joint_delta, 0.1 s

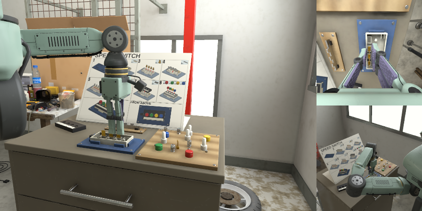R joints -71 100 78 127 75 93 23, 597 40 38, 0 0 -100, -98 -18 0, 12. Torso joints 577. Base. Camera 81 -338 246, 88 42 -22, 44 -90 1

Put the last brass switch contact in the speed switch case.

R504515478490475510482500 B500500500
